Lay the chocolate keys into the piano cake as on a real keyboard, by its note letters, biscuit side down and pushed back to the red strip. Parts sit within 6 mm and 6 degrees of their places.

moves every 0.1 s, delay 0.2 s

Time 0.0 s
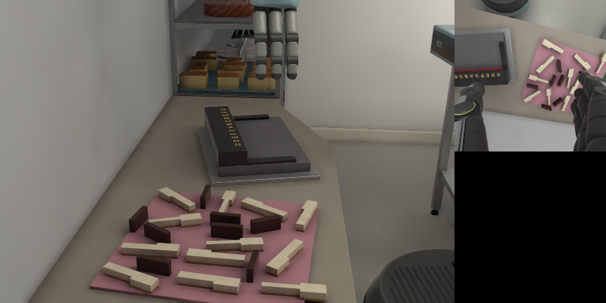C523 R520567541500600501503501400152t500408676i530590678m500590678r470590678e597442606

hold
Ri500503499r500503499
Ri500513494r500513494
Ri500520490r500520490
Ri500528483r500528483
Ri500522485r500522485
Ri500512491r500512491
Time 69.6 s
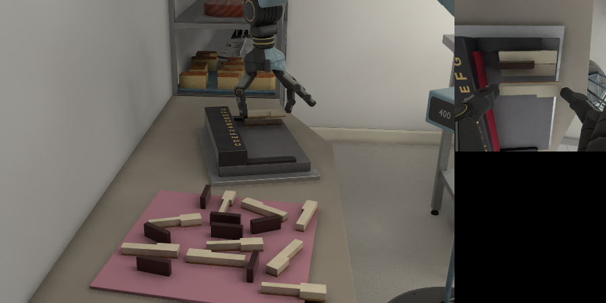C523 R525626635505600500600495508105t500435676i530627655m500564679r470627655e565481558

R500514502
R501509502
R500505501
R500502500
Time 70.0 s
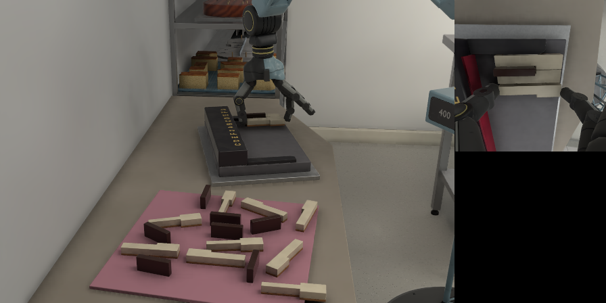C523 R525632635505600500600495508105t500435676i530627655m500564679r470627655e561484561

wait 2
Rt500495500m500505500
Rt500493499m500507499
Rt500492499m500507499
Rm500506499
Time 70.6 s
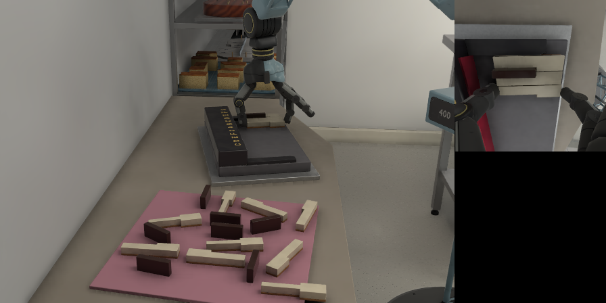C523 R525633635505600500600495508109t500434676i530627655m500566679r470627655e561485561

Rt500497500m500502500
Rt500500501m500499500
Rt500501501
Rm500499500
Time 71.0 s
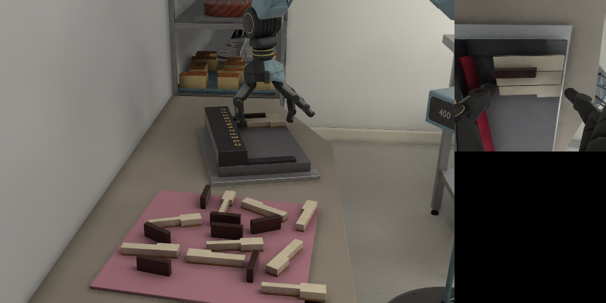C523 R525633635505600500600495508121t500428675i530627655m500572678r470627655e561485561

Rt500501500
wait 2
R500494500t500502500i500498502m500496500r500498502
R500486500t500505500m500492500
R499475498500499500500t500508500m500489500
R498469493500496500500t500510500m500489500
R496473482500489500500t500508500m500489500
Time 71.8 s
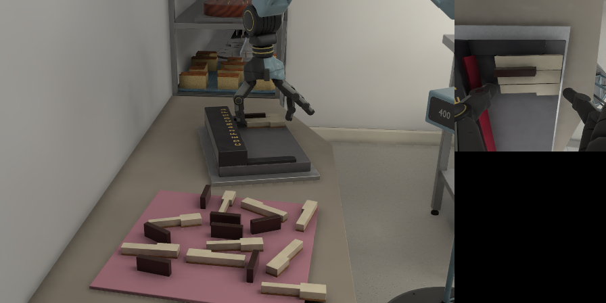C523 R525631636505600500600495508114t500430676i530625656m500567678r470625656e562484561

R494483471500481500500t500506500m500489500
R489493457500473500500t500506500m500494500
R486497447500466500500t500507500m500495500
R485500439500462499500t500508500m500495500
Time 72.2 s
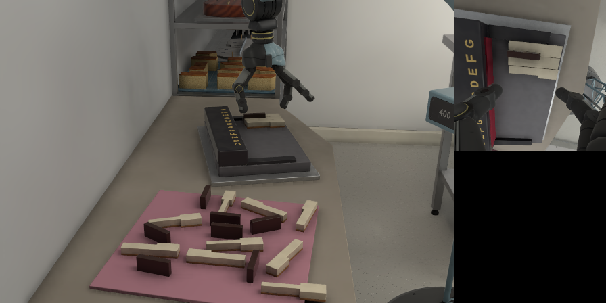C523 R524620629505600501597495523091t500439676i530625657m500554678r470625657e569476555

R484500437500460500500t500508500
R484500436500459500500t500501500i500499501m500493500r500499501
R485499436499459500500t500501500i500500501m500499500r500500501
R484500435499459500500t500503500
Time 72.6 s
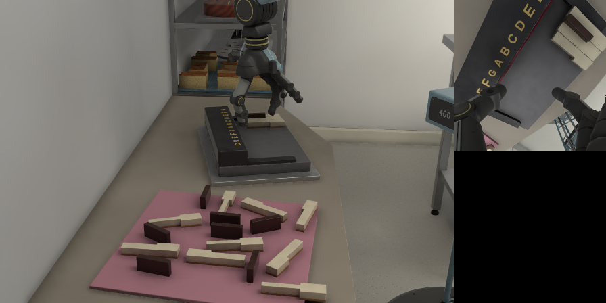C523 R517620605504600504572495570078t500447676i530625657m500548678r470625657e576471546

R484500435499459500500
R484500436500459500500
R485500436499460500500i500502498r500502498
R485500436499460500500i500502498r500502498
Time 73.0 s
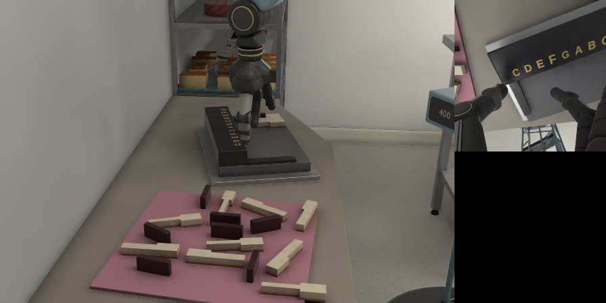C523 R510620574501600505511495599073t500450676i530623658m500546678r470623658e583467538

R484500436499459500500
R484502436499459501500
R484505436499460500500
R484510438499460500500i500503497r500503497
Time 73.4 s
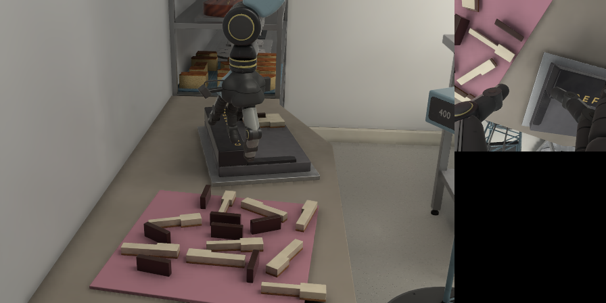C523 R504620547498600505452495588073t500451676i530623659m500547678r470623659e583467533

R485517439499461500500
R487521447499466500500
R490522458499473501500
R493517471499482501500
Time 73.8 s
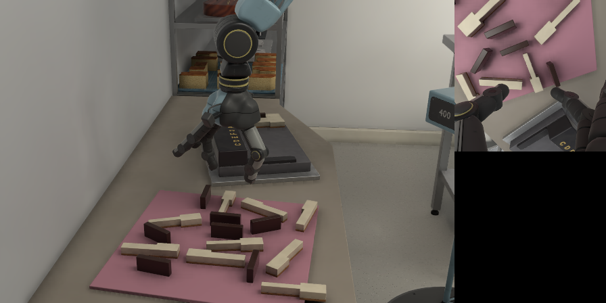C523 R498624524497600503415496553073t500451676i530623659m500547678r470623659e579471530

R496511483499489500500
R497504493499495500500
R499501499
hold
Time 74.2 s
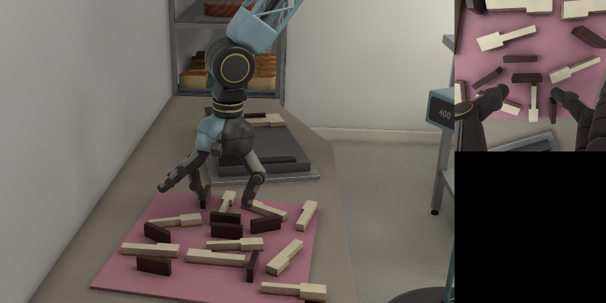C523 R495631510496600502403496525073t500451676i530622659m500547678r470622659e574477526

hold
hold
R500500500
R501503499
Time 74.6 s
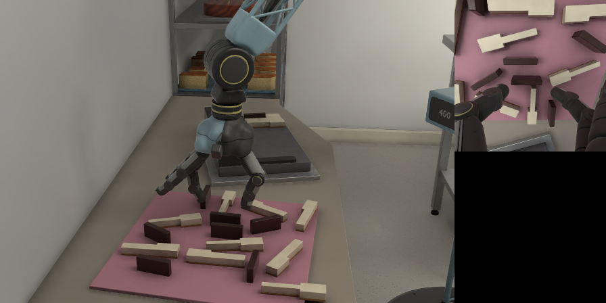C523 R495631510496600501403496524073t500451676i530622659m500547678r470622659e573477527

R503508497500498500500
R504513496500497500500
R503516497
R501514499
R500510500
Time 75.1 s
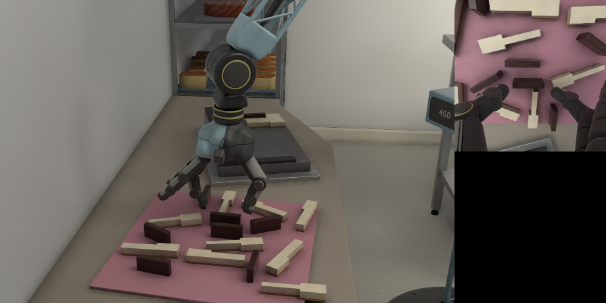C523 R496635509496600501402496521073t500451676i530622659m500547678r470622659e571479526

R501505500
R501503500
hold
hold
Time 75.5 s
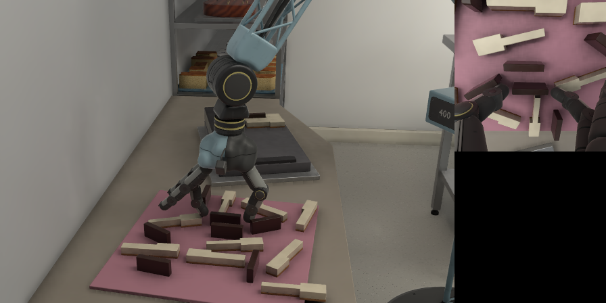C523 R496639508496600501402496521073t500451676i530622659m500547678r470622659e570481525

hold
Rt500507500i500502498m500495500r500502498
hold
hold
Rm500495501
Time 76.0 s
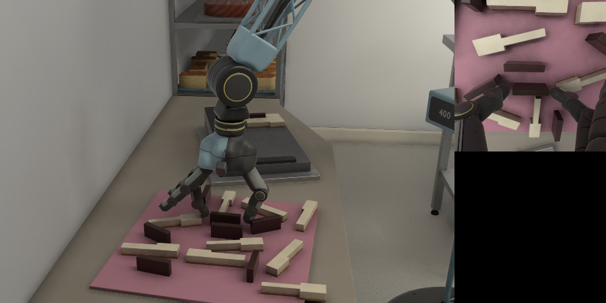C523 R496639508496600501402496521068t500453676i530622659m500545678r470622659e570481525

Ri500503498r500503498
Rt500502500
Rt500503500m500494500
Rt500504499i500503497r500503497
Rt500505499i500503497r500503497
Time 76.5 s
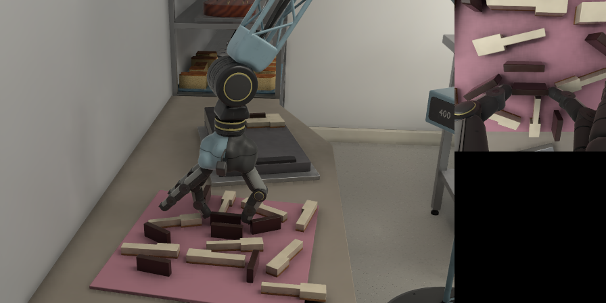C523 R496639508496600501402496521062t500456676i530623659m500541679r470623659e570481525

hold
Rt500505499
hold
R500499500
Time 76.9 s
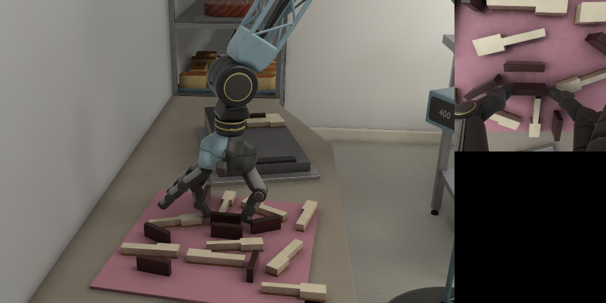C523 R496639508496600501402496521060t500457676i530626655m500541679r470626655e570481525

R500493500
R500484501
R500470504500502500500
R501459509500505500500
R504457520500513500500
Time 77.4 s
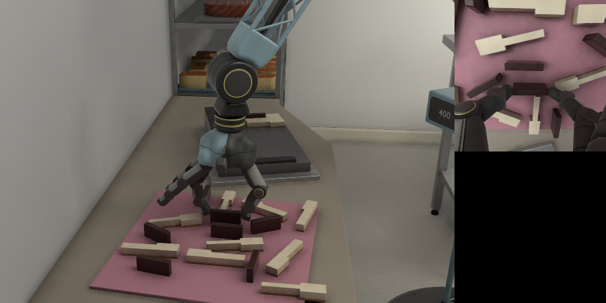C523 R496635509496600501402496521060t500458676i530626655m500541679r470626655e573477526

R507463533500522500500
R510476548500532499500
R512488559500538499500
R513497566500542499500e507492513
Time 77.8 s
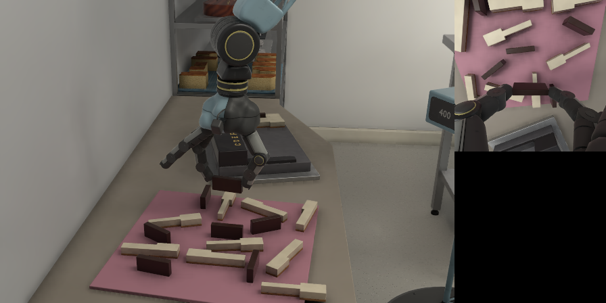C523 R498618519495600502410495544060t500458676i530626655m500541679r470626655e583468531

R513499568500544500500e504495513
R514500568501545500500e502497511
R514500568501545499500
R514500568501545499500
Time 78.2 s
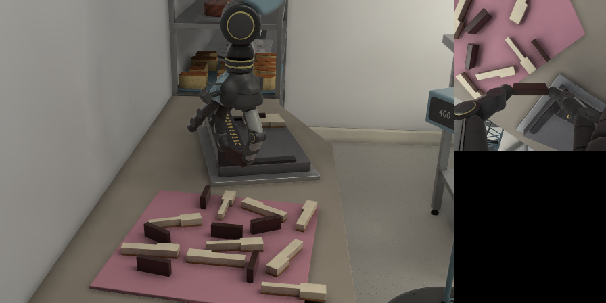C523 R503617543497600503446496584060t500458676i530626655m500541679r470626655e585466535

R514501569501544500500
R514500568501544500500
R513500569501544500500
R513500569501544500500
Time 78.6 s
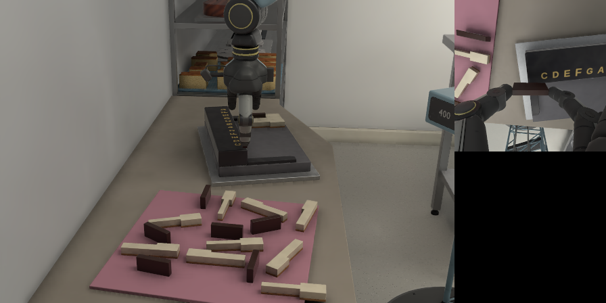C523 R509617572500600504509496599060t500458676i530626655m500541679r470626655e584466540

R514500569501544500500
R514501568500544500500
R514504566500543500500
R512509559501538499500
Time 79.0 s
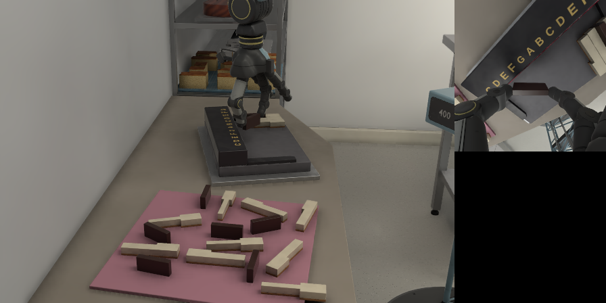C523 R514617600503600503568496573060t500458676i530626655m500541679r470626655e578469546

R510513548501531499500
R507512533501521500500
R505509520500513500500
R502504509501506500500
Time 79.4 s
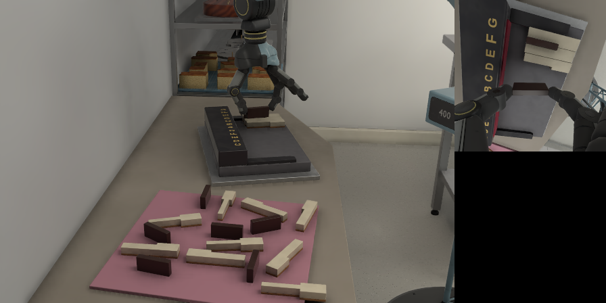C523 R519621627505600501598495521060t500458676i530626655m500541679r470626655e567478555

R500501503
hold
hold
R500505499
